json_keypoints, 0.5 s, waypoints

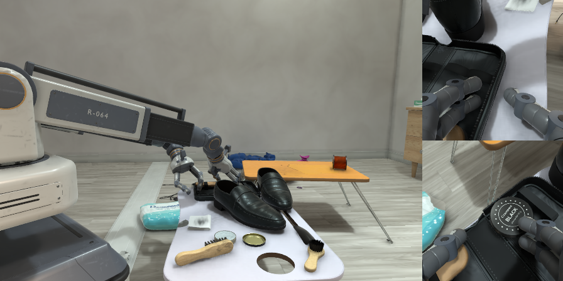R 744 -174 299, 63 18 -75, 17 -98 -10, 58, tips 0 -38 145, 12 37 147, -12 37 146. L 622 -110 283, -21 -74 -64, -88 43 -21, 24, tips 0 21 146, 12 -20 146, -12 -20 147. Camera -79 -808 608, 75 65 -14, 66 -76 0
{"right": {"points": [667.5, -195.8, 388.7, 737.2, -135.5, 302.5, 750.2, -212.1, 294.8], "thumb": [0.0, -38.2, 145.5], "index": [11.5, 36.6, 146.6], "middle": [-11.5, 37.4, 146.4]}, "left": {"points": [647.3, -21.0, 359.3, 603.0, -100.3, 277.8, 641.9, -119.4, 287.3], "thumb": [0.0, 21.2, 145.5], "index": [11.5, -20.2, 146.4], "middle": [-11.5, -20.2, 147.1]}}

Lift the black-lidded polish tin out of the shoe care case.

{"right": {"points": [667.9, -206.7, 390.4, 737.8, -149.3, 302.9, 750.9, -224.2, 297.4], "thumb": [0.0, -38.6, 145.5], "index": [11.5, 37.1, 146.6], "middle": [-11.5, 32.7, 146.2]}, "left": {"points": [647.4, -22.1, 353.7, 601.8, -100.8, 272.3, 641.2, -120.0, 281.1], "thumb": [0.0, 21.6, 145.9], "index": [11.5, -20.3, 147.1], "middle": [-11.5, -19.2, 147.1]}}
